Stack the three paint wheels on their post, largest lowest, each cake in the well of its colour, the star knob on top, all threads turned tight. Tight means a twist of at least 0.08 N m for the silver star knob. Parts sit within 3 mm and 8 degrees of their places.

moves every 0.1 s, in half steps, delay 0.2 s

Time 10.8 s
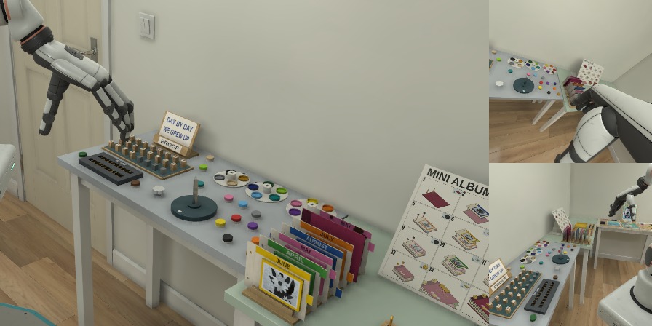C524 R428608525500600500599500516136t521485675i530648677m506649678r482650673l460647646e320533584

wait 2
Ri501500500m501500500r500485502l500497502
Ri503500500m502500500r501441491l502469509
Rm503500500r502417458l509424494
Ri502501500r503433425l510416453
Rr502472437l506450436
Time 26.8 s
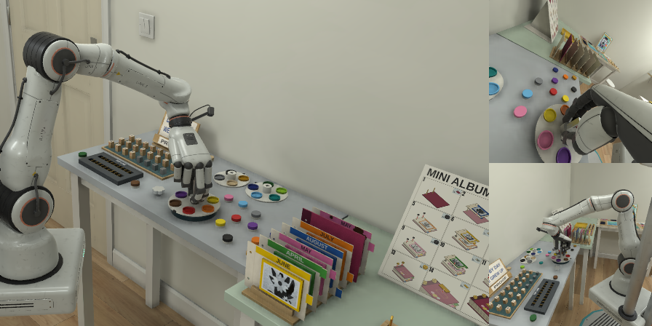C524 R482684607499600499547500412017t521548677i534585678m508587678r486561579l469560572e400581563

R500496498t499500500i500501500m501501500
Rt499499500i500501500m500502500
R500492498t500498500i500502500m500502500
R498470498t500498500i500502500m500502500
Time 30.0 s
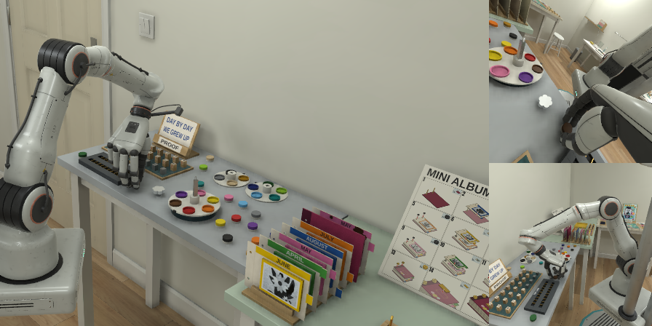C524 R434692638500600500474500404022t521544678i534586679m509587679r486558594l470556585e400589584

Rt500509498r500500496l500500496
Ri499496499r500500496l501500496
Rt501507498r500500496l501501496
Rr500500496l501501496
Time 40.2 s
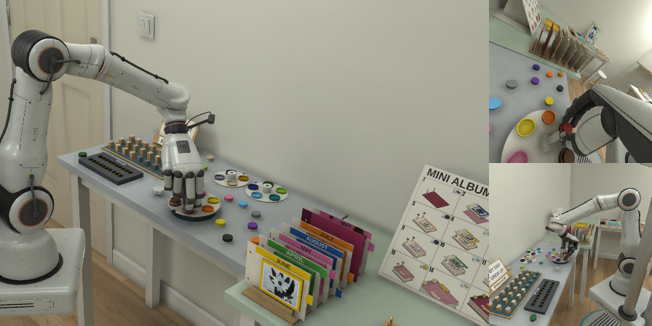C524 R479685593500600500534500406021t522544677i534585679m509587678r486561580l469560572e396580556

R508448494500498500500t500498500i500503500m500503500
R525432482500490500500t500493500i500510500m500508500r500500504l501497503
R546430471500482500500t500493500i499511499m500509500r500498505l500498504
R570456460500474500500m500506500r500496506l501497508
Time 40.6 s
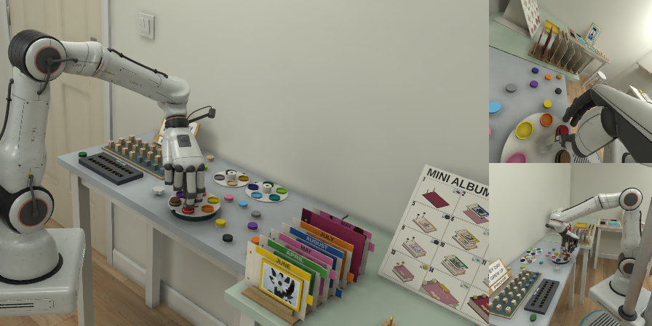C524 R480679593500600500535500406026t522542677i535588679m509590678r486561580l469560572e394579554

R585490449498470500500r500498508l501499505
R589516447498468500500
R587530447500468498500i500499500r500501505l501500502
R585538449502468496500i500499500r500500503l500500502
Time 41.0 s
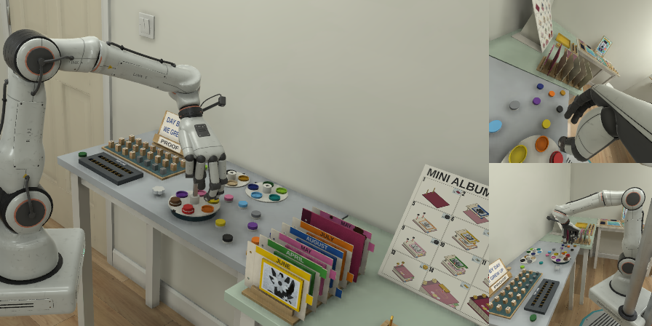C524 R494670585499600500551501414042t522535677i534599678m509598678r486557588l469556580e393579551

R583542449502468496500r500500503l500500502
R581544449500470496500l500500502
R573546456500472496500r500500501l501500502
R556544467500480496500
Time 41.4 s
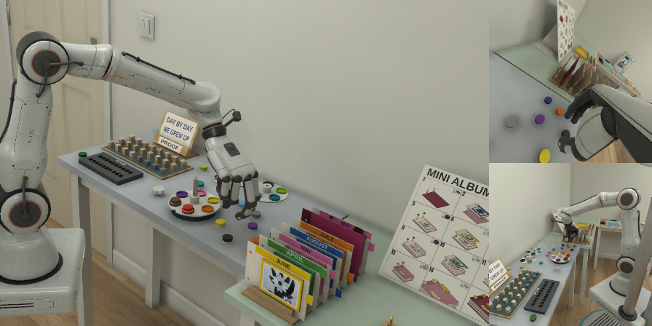C524 R513677574498600500571502429042t522535677i534598678m509598678r486557593l469556582e399580551

R535538478500488494500l501499501
R515522489502494494500
hold
R498500500500500498500
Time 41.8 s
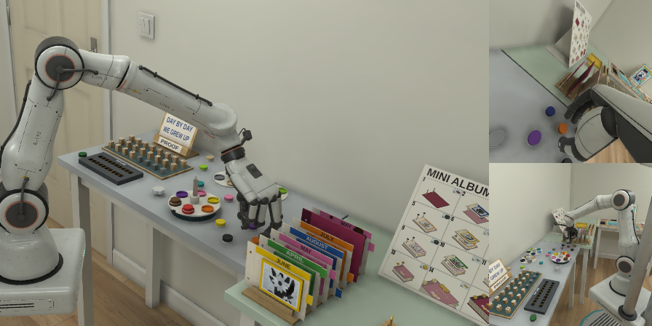C524 R527686567498600500581501441042t522535677i534598678m509598678r486557594l470556584e407582552

hold
hold
R498514498t500504500i500498500m500497500
R500526498t500507500i500495500m500495500
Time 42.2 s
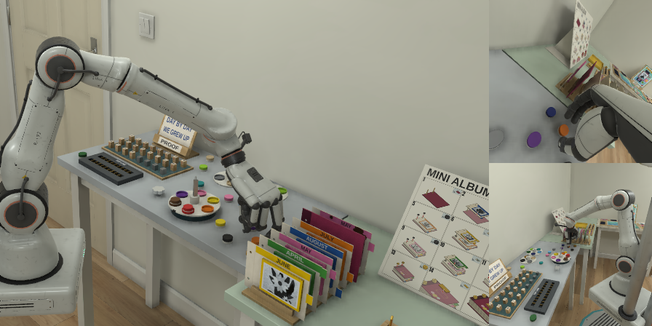C524 R527688566500600500582500442042t522535677i534598678m509598678r486557594l470555584e407582552

R500524498m500495500
R498510498t500506500i500495500m500495500
Rt500505500i500495500m500495500
Rt499505500i500495500m500495500
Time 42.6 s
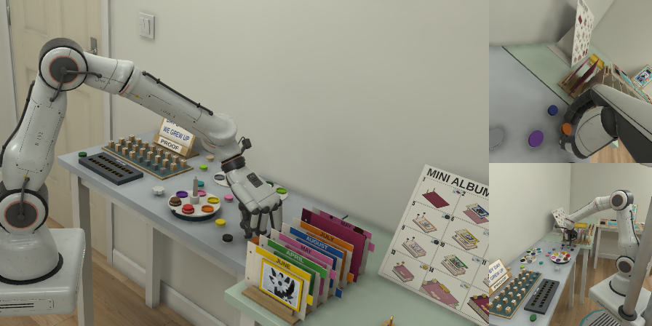C524 R528692566500600500582500442032t522541677i534594678m509593678r486557594l470555584e409582552

Rt499506500i500495500m500495500
Rt500501500i500495500m500499500
R498496500t500504498i500499499m500499499
R492484506500498500500t501508497i499498499m500497498r500500497l500501498
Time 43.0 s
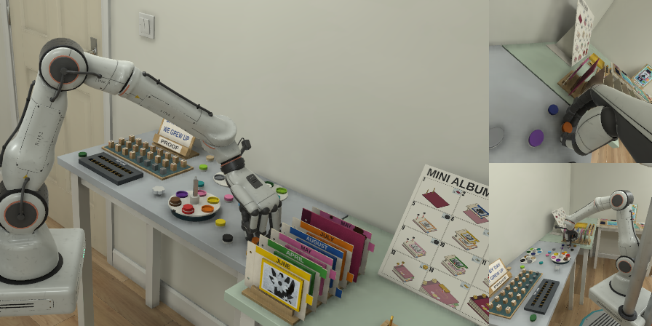C524 R527692566500600500582500442022t521545678i534588678m509588678r486557594l470555584e409582552

R483468515500494500500t501510497m500496498r500500496l501500496
R464458530500486500500t501508498i499497499r500500496l501501496
R445456545500480500500i500496499r500500496l501501496
R435462556500478500500r500500496l501501496
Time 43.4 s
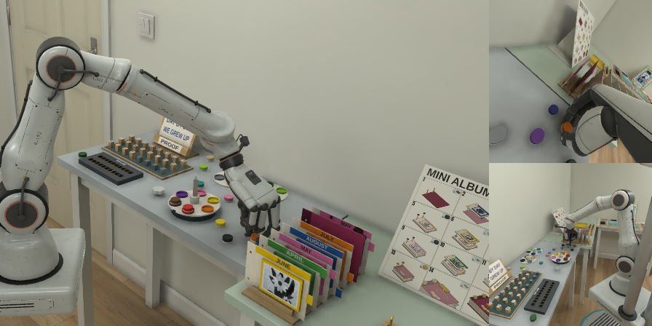C524 R526689568500600500583500444021t521547676i533588678m509588678r486557592l470556582e407581552

R430468562500476500500r500500496l500501497
R426476565502474502500r500501496l500501497
R426480565502474502500r499501496l500501497
R428486564502474502500
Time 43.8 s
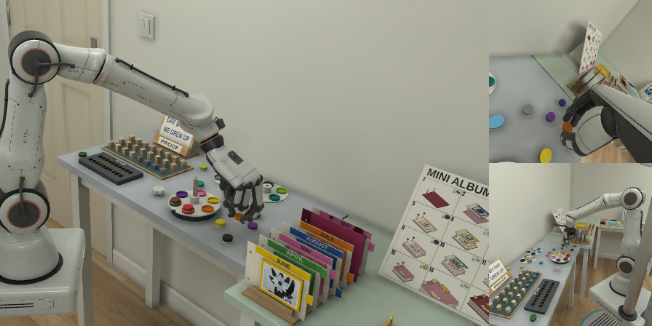C524 R512681580501600499591499458020t522547676i534588678m509588678r486557586l470557577e393578548

R431494560502474502500r499501497l500501497
R449510543502480504500
R466520528502488504500r500502498l500501498
R485516513
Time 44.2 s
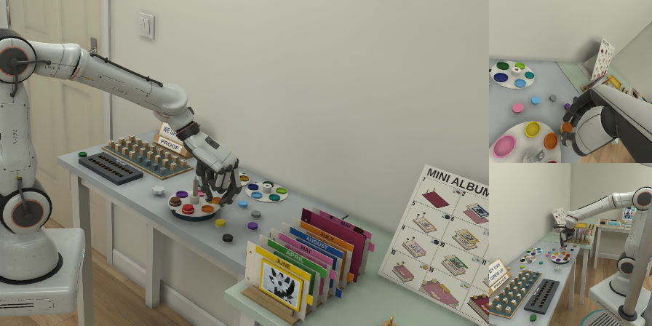C524 R497678593501600499597498477020t522547676i534588678m509588678r486558582l470558574e382578543

hold
Ri499496499r500502499
hold
hold
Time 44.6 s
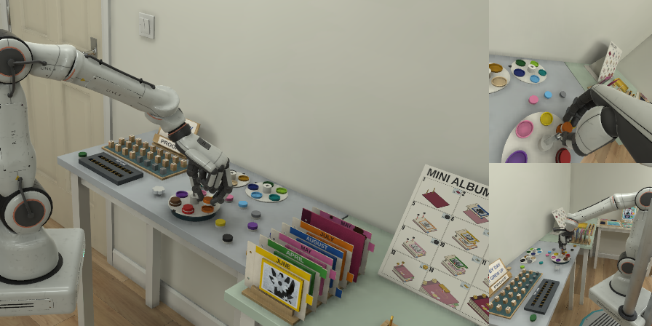C524 R492681597500600500598500482020t522547676i534588678m509588678r486560580l469559572e381578542

hold
hold
R502498498
hold
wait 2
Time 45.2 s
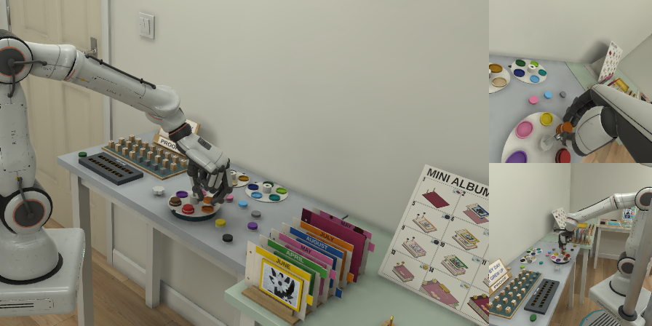C524 R492681597500600500598500482020t522547676i534588678m509588678r486561580l469559572e381578542

R498506500
R498512500
R498516500
R498514498
R498510498
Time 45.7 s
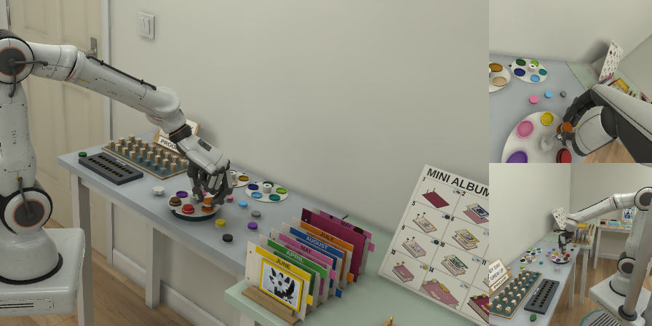C524 R492682597500600500598500482020t522547676i534588678m509588678r486561580l469559572e382578543

R498506498
hold
hold
hold
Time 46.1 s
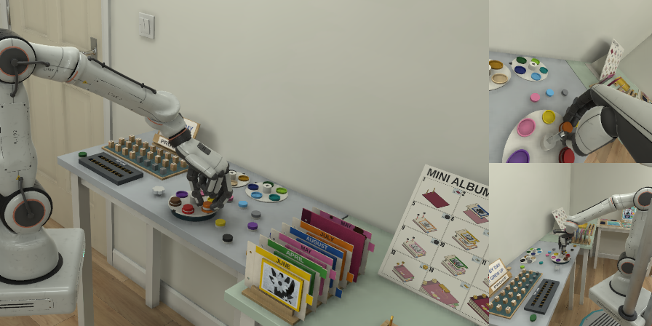C524 R492685597500600500598500482020t522547676i534588678m509588678r486561580l469559572e382578543

Rt501504499i500498499m500498499
Rt499500500i500499500m500499500
R500496500t500499500i500501500m500501500
R500494498500498500500t500499500i500502500m500502500
R504484496500492498500t500498500i500503500m500503500
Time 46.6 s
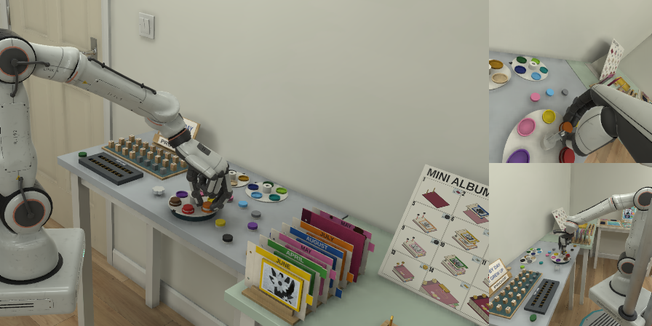C524 R492685597500600500598500482021t521546677i534588678m509588678r486561580l469559572e382578543

R508476492500484500500t500497500i500503500m500503500
R509478485500476500500t500491500i500508500m500508500r500497504l501498505
R513488483500470500500r500496505l500498504
R513494483500466500500t500494500r500498509l501498508
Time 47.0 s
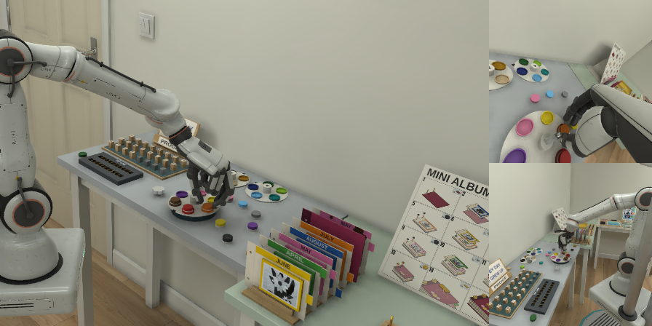C524 R493682597500600500599500488027t521543677i534591678m509592678r486561580l469559572e380578542

R515496481500464500500r500500506l500499504
R515500481502466500500r500500503
R515502481502468500500r500500503l500500502
R515504481500468498500
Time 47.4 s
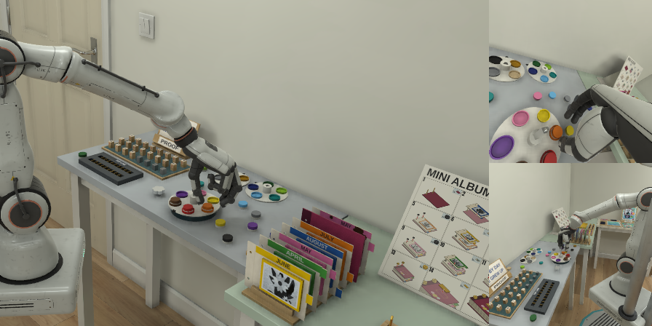C524 R496680593499600499599501514042t521535677i534598678m509598678r486558589l469556580e378578541

R515504483500468498500r500500503l501500502
R513510483500470500500r500500503l501500502
R513514483502470500500r500499502
R511522485502472500500l500499502
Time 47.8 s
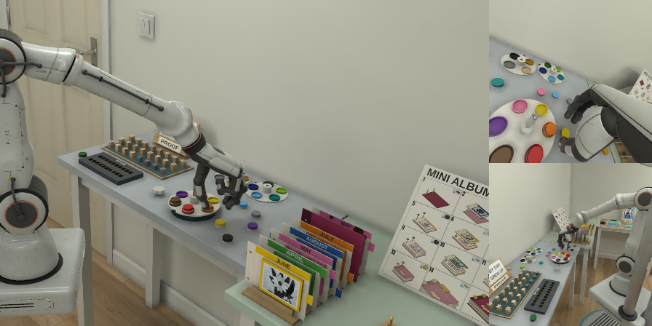C524 R499681590500600499593500537042t521535677i534598678m509598678r486558592l469556582e380578543

R509526489500480500500
R506524492500488500500
R502512496
hold
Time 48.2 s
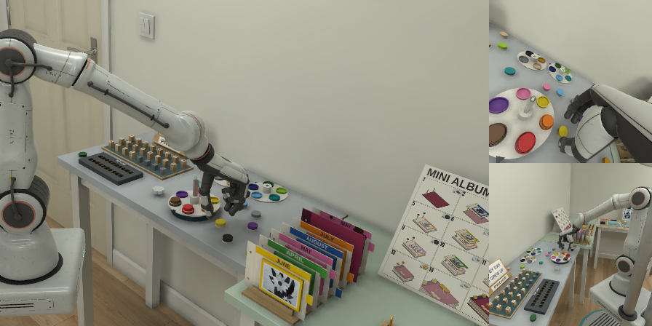C524 R502686587500600499584500555042t521535677i534598678m509598678r486557594l469555584e386578544

hold
hold
hold
R498514498t500503500i500497500m500497500
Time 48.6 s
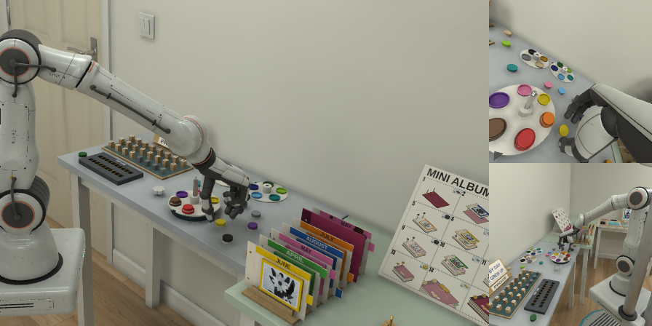C524 R502687587500600500582500557042t521535677i534598678m509598678r486557594l469555584e387578545

R498526498t500505500i500495500m500495500
R498522498t500505500i500495500m500495500
R498510500t500505500i500495500m500495500
R498502500t500504500i500495500m500495500
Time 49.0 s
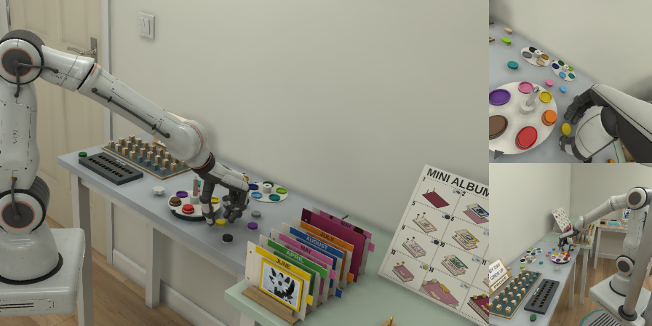C524 R502691587500600500582500557035t521538677i534594678m509595678r486557594l469555584e389578545

Rt500504500i500495500m500495500
Rt500504500i500494500m500495500
Rt500505500i500494500m500495500
Rt500500499i499494500m500499500
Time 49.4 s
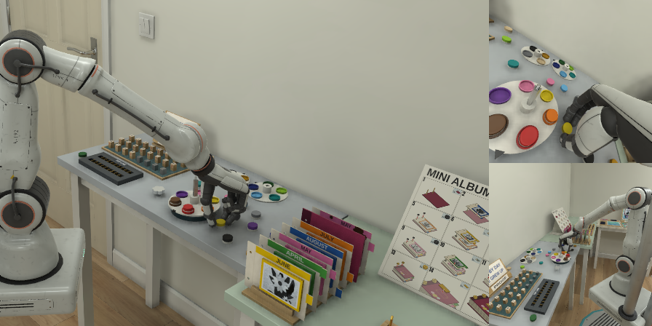C524 R502692587500600500582500557024t521544677i534588678m509588678r486557594l469555584e389578545

R498484500t500504499i499499499m500498499
R498466504500498500500t501509497i499498498m500497498r500501496l501501497
R497446514500494500500r500500496l501501496
R492438529500490500500t501507498m500498499r500500496
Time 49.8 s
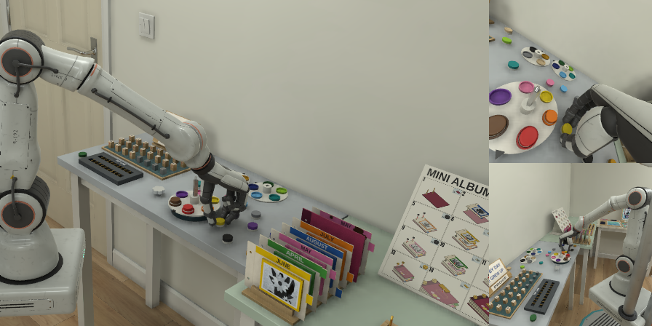C524 R502690587500600500582500557021t521543677i534585678m509586678r486557594l469555584e389578545

R485446553500484500500r500500496l501501497
R480466571500478500500m499497499r500500496l501501497
R479486577502476500500t500507499m499496499r500501496l500501497
R480500571502476502500i499496499r499501496l500501497
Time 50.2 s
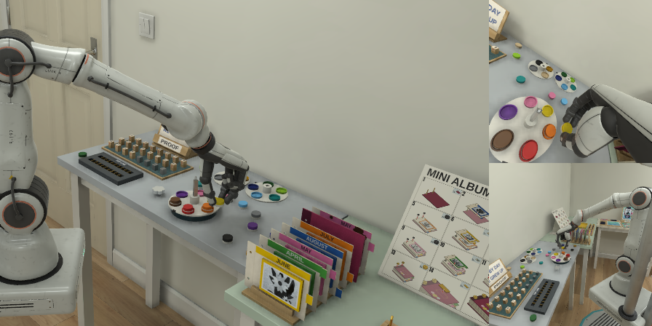C524 R500678596500600499576500565021t522545676i534586678m509587678r486557588l470557579e385578544

R485514553502482502500r499501496l500501497
R490522533502490500500r499501496l500501497
R495516514502496500500
Rr500502498l500501498
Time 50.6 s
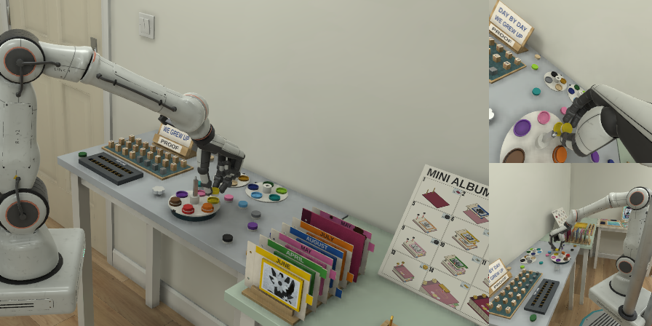C524 R496679610500600499565501576020t521545677i534586678m508587678r486558583l469558575e388578546

hold
hold
R498506498r499502499
R498512498
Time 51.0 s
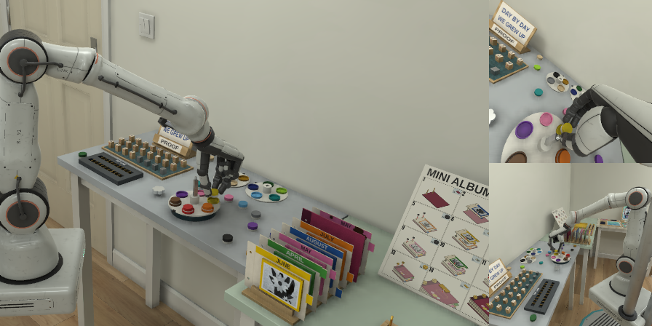C524 R496681611500600500565500576020t521545677i534586678m508587678r486560580l469560573e389578546

R498514500
R500512500
R500510498
R498508498
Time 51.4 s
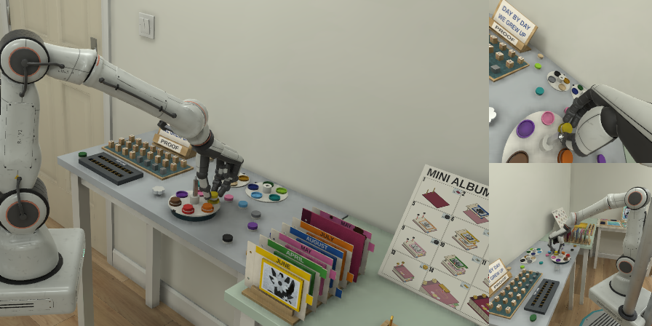C524 R495683611500600500565500576020t521545677i534586678m508587678r485561580l469560572e390578546

hold
hold
hold
hold
R500498498t500504499i500498500m500498499
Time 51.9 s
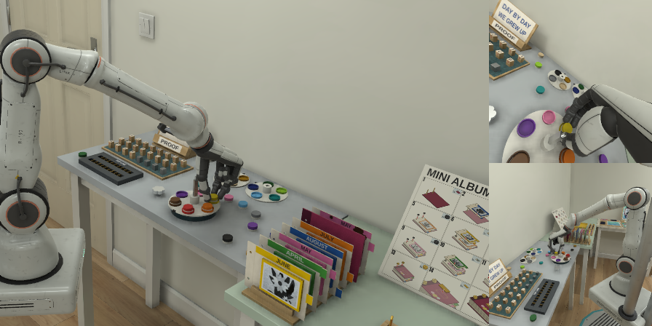C524 R495685611500600500565500576020t521545677i534586678m508587678r485561580l469560572e391578547

R500496498t500501500i500499500m500499500
Rt500499500i500501500m500501500
R500492498t500498500i500502500m500502500
R508478492500498500500t500498500i500503500m500503500
R521464479t500497500i500503500m500503500
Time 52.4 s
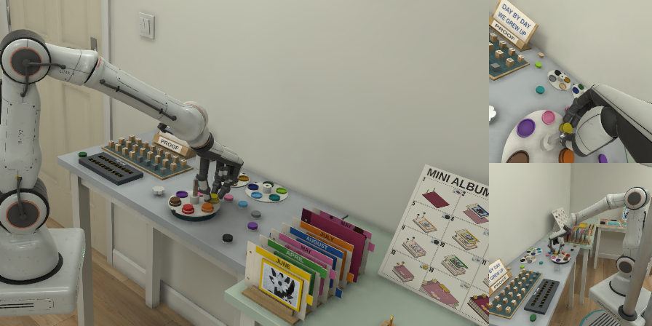C524 R495685611500600500565500576022t521544677i534586678m508587678r485561580l469560572e390578547

R544470459500496500500t500493500i500508500m500508500r500497504l501497503
R563486442500494500500t500493500i500509500m500508500r501496505l500498504
R574502433500494502500r500498509l501497508
R574514433500494502500r500499507l501499505
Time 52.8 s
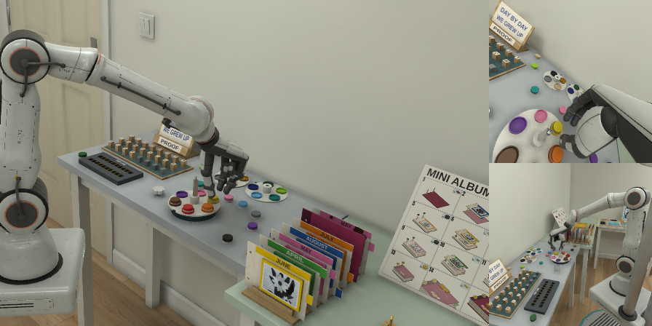C524 R500679606501600500563500577031t521539677i534592678m508592678r485560581l469559573e392578547

R570522434500494500500r500500506
R564528438500496498500l501500502
R547530455500496498500r500500503l500500502
R530528470l500500502
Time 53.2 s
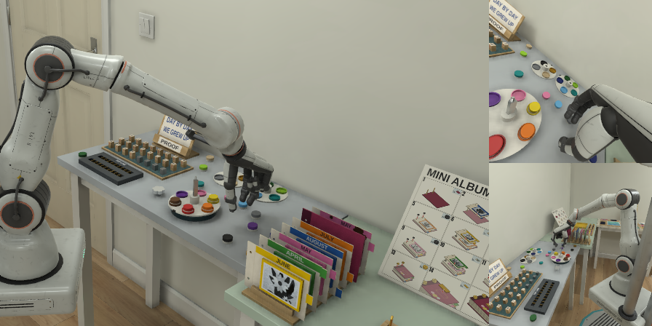C524 R517682592499600500559500581042t521535677i534598678m508598678r486557590l469556580e406581547

R513516487r500500502l500500502
R502504496r500500501
Rl501499502
hold
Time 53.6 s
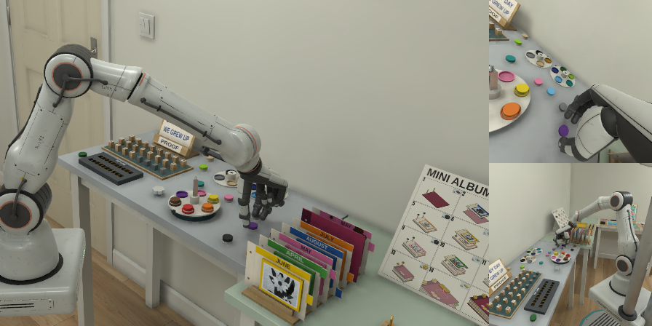C524 R525687585499600500557500582042t521535677i534598678m508598678r486557593l469556583e415584546

hold
hold
hold
R496496500
hold
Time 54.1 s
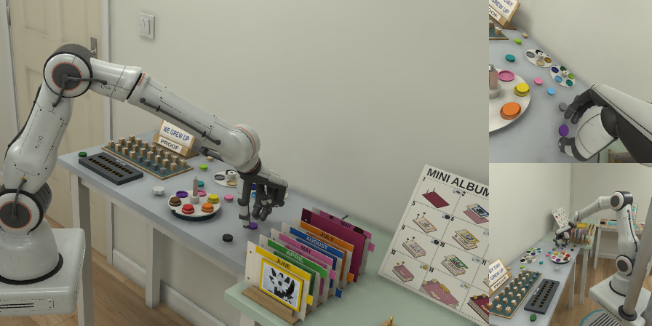C524 R525687585500600500558500582042t521535677i534598678m508598678r486557594l470555585e415584546

hold
hold
R500512498t500506500i500494500m500494500
R500526498
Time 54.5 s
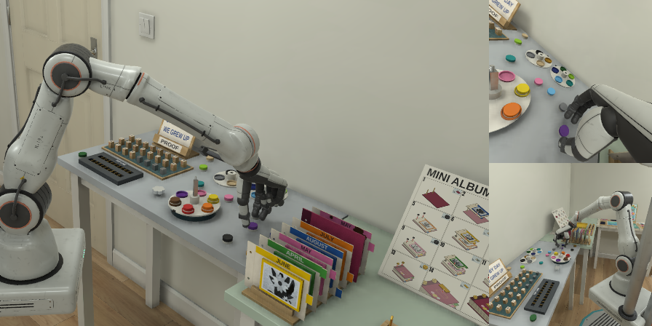C524 R525687585500600500558500582042t521535677i534598678m508598678r486557594l470555585e415584546

R500524498t500506500i500494500m501494500
R500510498t500505500i500494500m501494500
Rt500505500i500494500m500494500
Rt500505500i500494500m500494500
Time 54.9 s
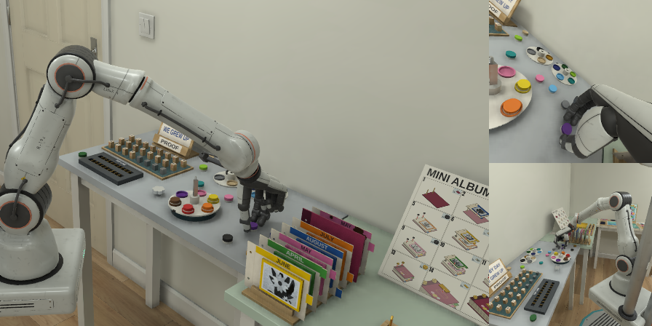C524 R525692585500600500558500582029t521541677i534591678m509591679r486557594l470555585e416584547

Rt500501500i500494500m500498500
Rt500503499i499498499m500498499
R496496500t501508498i499498499m500496498r500500498l500501498
R494478500500498500500t501510498r500500496l501500496
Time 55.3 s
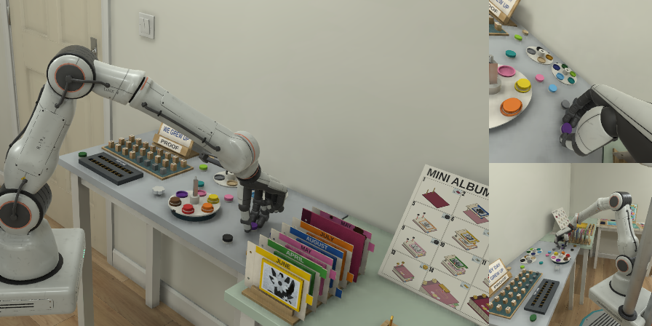C524 R525692585500600500558500582022t521543677i534585679m509587679r486557594l470555585e417584547

R488456505500496500500t501507498r500500496l501501496
R473438516500490500500r500500496l501501496
R456430527500480500500i500497499r500500496l501501496
R440430536500474500500t500507498r500500496l500501497
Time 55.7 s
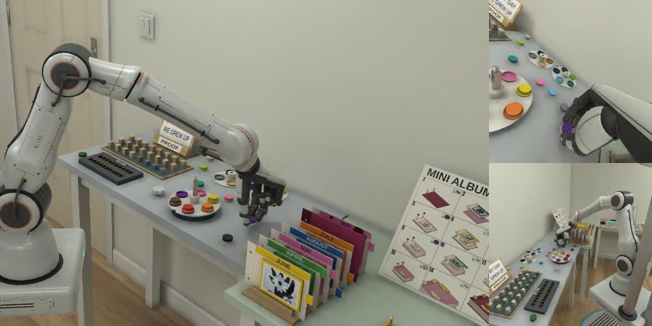C524 R523686586500600500556500583021t521545677i534586678m509586679r486557590l470556581e414583546

R428438542500470502500t500508498i499496498m499496498r500501496l500501497
R421446547500466502500r500501496l500501497
R417452549500464502500i499496499r500501496l500501497
R417456549500464504500l500501497
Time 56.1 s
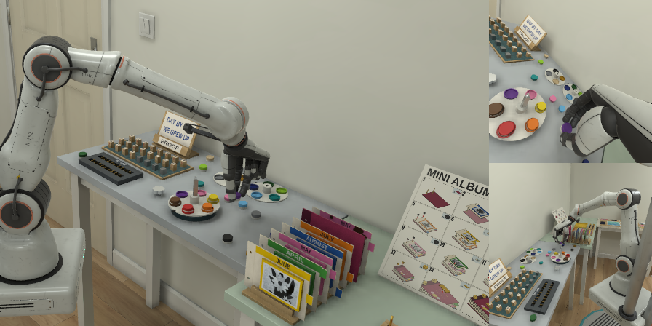C524 R509672594501600500538500593020t521545677i534586678m509586678r486558585l470557576e404580547

R417458549500464504500r499502498l500501498
R417464549500464504500
R415474551502464504500r499502498l500501499
R419504549502464504500
